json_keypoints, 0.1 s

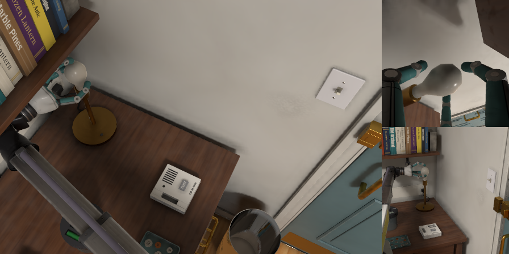R 534 825 316, 98 -22 0, -19 -85 50, 75, tips 0 -46 146, 35 21 145, -42 27 147. Camera 84 285 1161, 46 18 -87, 44 -90 4
{"arm": {"points": [417.1, 850.6, 315.3, 543.2, 864.8, 291.8, 525.2, 784.2, 339.5], "thumb": [0.0, -45.8, 145.8], "index": [35.2, 21.3, 145.4], "middle": [-42.0, 27.1, 147.0]}}

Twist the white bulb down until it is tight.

{"arm": {"points": [417.3, 850.2, 315.5, 545.2, 872.0, 287.4, 523.8, 776.3, 344.0], "thumb": [0.0, -53.2, 146.2], "index": [47.2, 27.3, 146.4], "middle": [-47.0, 28.1, 147.0]}}
